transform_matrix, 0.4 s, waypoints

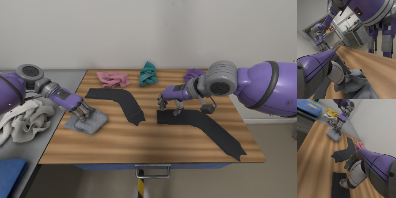R 436 -83 914, 1 1 -100, 49 87 1, 35, tips 15 22 125, 21 71 125, 4 71 125, -13 72 121. L 426 274 873, -8 -23 -97, 30 92 -24, 0, tips 15 -37 124, 22 -51 126, 5 -52 126, -12 -47 122. Base. Head 0 50. Camera 165 0 1303, 64 0 -77, 0 -100 0
right matrix: -0.871 0.491 0.005 0.436 0.491 0.871 0.008 -0.083 -0.001 0.010 -1.000 0.914; gripper: 0.035; thumb: 0.015 0.022 0.125; index: 0.021 0.071 0.125; middle: 0.004 0.071 0.125; ring: -0.013 0.072 0.121
left matrix: -0.950 0.302 -0.080 0.426 0.312 0.922 -0.230 0.274 0.005 -0.243 -0.970 0.873; gripper: 0.000; thumb: 0.015 -0.037 0.124; index: 0.022 -0.051 0.126; middle: 0.005 -0.052 0.126; ring: -0.012 -0.047 0.122
base: 0.000 0.000 0.000
head: -0.001 0.871

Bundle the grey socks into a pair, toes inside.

right matrix: -0.867 0.498 0.006 0.436 0.499 0.867 0.011 -0.083 0.001 0.012 -1.000 0.914
left matrix: -0.971 0.225 -0.076 0.428 0.237 0.922 -0.305 0.290 0.002 -0.314 -0.949 0.850; thumb: 0.018 -0.065 0.112; index: 0.019 -0.032 0.117; middle: 0.004 -0.042 0.121
base: -0.001 0.000 0.000
head: -0.002 0.868
